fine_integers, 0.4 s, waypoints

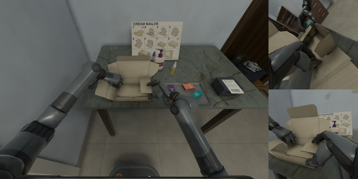R 531 -94 831, 24 71 -67, 95 -2 32, 71, tips 17 6 124, 27 89 125, 6 97 125, -17 97 120. L 611 111 788, 26 -13 -96, 2 99 -13, 0, tips 17 -37 122, 24 -49 123, 6 -51 124, -13 -54 120. Base. Head 0 50. Camera 125 0 1332, 64 0 -76, 0 -100 0
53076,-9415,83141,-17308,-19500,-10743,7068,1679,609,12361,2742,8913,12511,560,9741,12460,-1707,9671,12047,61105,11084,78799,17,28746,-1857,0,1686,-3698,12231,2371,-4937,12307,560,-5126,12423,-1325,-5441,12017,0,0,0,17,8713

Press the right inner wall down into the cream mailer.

53605,-9188,82469,-17153,-19581,-10765,5448,1779,2196,12255,2729,8481,12513,560,9465,12470,-1674,8809,12071,61156,11147,78296,29,28792,-1845,0,2092,-6723,10811,2172,-2745,11013,560,-3894,11654,-1336,-5262,11908,-5,0,-6,17,8687
